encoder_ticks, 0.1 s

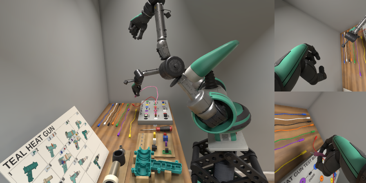R joints 130 21 -108 79 79 -103 92, 605 -147 146, -11 -16 -98, 70 -72 4, 1, tips 17 34 106, 19 57 108, 6 44 66, -10 42 59, -22 41 53. L joints 147 11 -38 44 61 -115 -17, 478 137 564, 34 20 -92, -72 68 -12, 11, tips 18 -28 106, 18 -66 108, 6 -43 75, -10 -40 66, -21 -39 60. Torso joints 176. Base. Camera 126 1005 536, 37 -89 -27, -93 -37 -5
3528,2285,820,2943,2942,872,3090,1,17,34,106,19,57,108,6,44,66,-10,42,59,-22,41,53,3718,2168,1616,2545,2747,738,1859,11,18,-28,106,18,-66,108,6,-43,75,-10,-40,66,-21,-39,60,176,0,0,2048

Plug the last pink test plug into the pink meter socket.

3539,2277,818,2991,2939,859,3029,0,18,38,105,19,53,106,6,44,65,-11,42,59,-21,41,54,3717,2169,1616,2546,2747,739,1859,11,18,-29,106,18,-66,108,6,-43,75,-10,-40,66,-21,-39,60,176,0,0,2048
